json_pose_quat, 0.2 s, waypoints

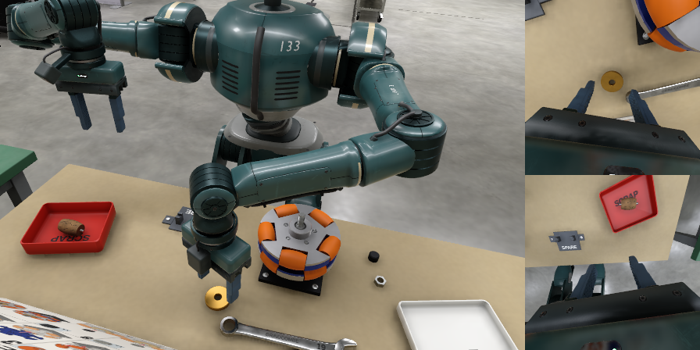R 326 -262 1021, 0 0 -100, 17 -99 0, 58. L 497 32 852, 0 0 -100, 44 90 0, 62. Base. Camera 837 174 1369, -78 -17 -61, -25 97 5
{"right": {"position": [0.326, -0.262, 1.021], "rotation": [0.001, -0.996, -0.084, -0.001], "gripper": 0.058}, "left": {"position": [0.497, 0.032, 0.852], "rotation": [0.000, -0.228, -0.974, 0.001], "gripper": 0.062}, "base": [0.000, 0.000, 0.000]}

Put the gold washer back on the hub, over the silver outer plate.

{"right": {"position": [0.326, -0.263, 1.021]}, "left": {"rotation": [0.002, -0.224, -0.975, 0.001]}}
